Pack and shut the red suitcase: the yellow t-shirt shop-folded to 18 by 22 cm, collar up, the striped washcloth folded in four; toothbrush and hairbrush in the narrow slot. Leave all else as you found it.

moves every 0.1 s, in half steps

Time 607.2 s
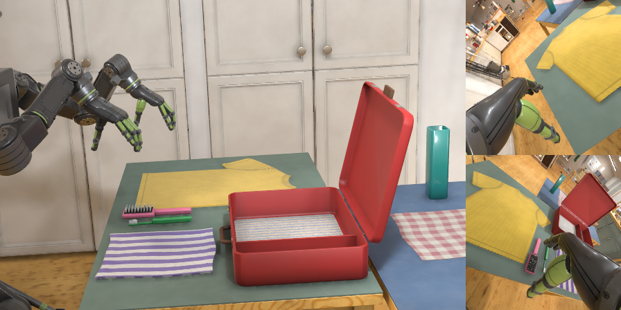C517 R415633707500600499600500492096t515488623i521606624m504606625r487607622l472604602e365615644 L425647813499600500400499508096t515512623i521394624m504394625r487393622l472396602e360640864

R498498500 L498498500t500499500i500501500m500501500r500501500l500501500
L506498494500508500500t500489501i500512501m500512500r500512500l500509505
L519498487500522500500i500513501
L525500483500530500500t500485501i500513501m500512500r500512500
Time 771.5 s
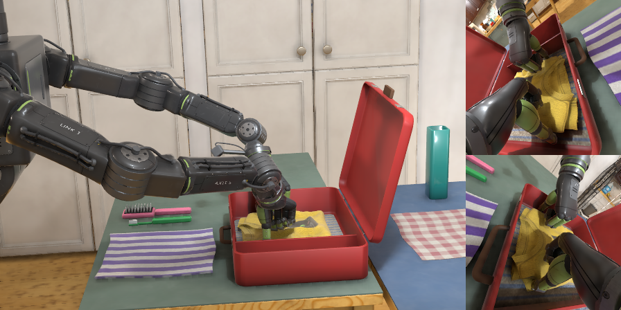C517 R513672633500600500528500596019t511502625i520535572m505536572r491533567l480534563e446608571 L511672663500600500461500592032t509511623i520465572m506464572r491467567l480466563e440598717

Rt501505501
Rt501504500
Rt501506500
Rt501507499
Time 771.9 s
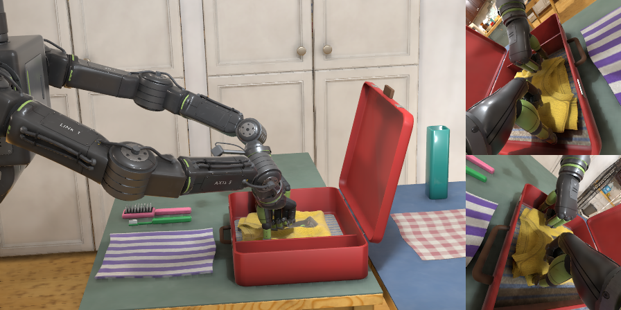C517 R513672633500600500528500596010t513511626i520535572m505536572r491533567l480534563e446607571 L511672663500600500461500592032t509511623i520465572m506464572r491467567l480466563e440598717

Rt501508499
Rt501508499
Rt501506499
hold
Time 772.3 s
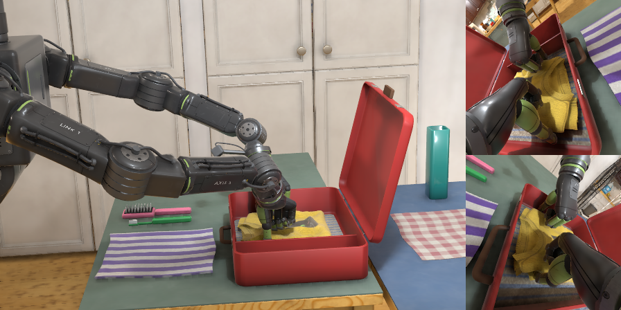C517 R513672633500600500528500596001t514519625i520535572m505536572r491533567l480534563e446607571 L511672663500600500460500592032t509511623i520465572m506464572r491467567l480466563e440598717

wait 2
Lt503486502
Lt504476503
Lt503480503
Lt501493501
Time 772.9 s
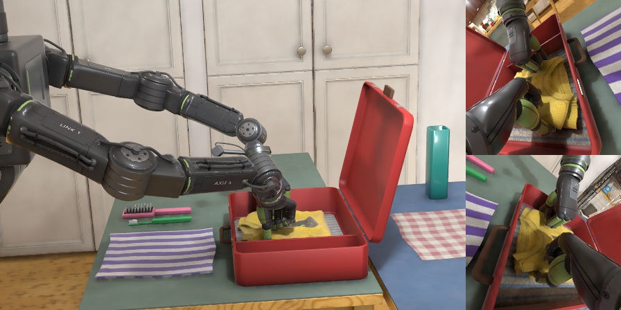C517 R513672633500600500528500596000t514521625i520535572m505536572r491533567l480534563e446608571 L511672663500600500461500592012t512492626i520465572m506464572r491467567l480466563e440598717

Lt500498500
Lt501497500
Lt501494500
Lt501492499
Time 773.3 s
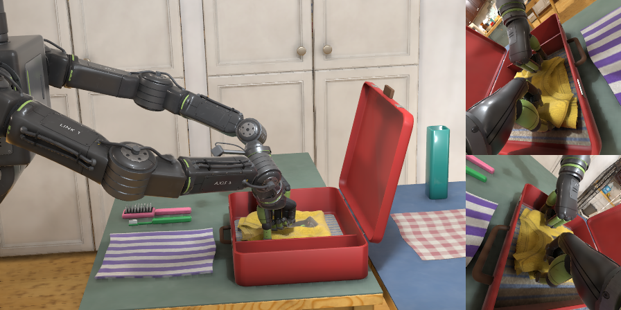C517 R513672633500600500528500596000t514521625i520535572m505536572r491533567l480534563e446608571 L511672663500600500461500592010t513489626i520465572m506464572r491467567l480466563e440598717

Lt501492499
L498498500t501493499
hold
hold
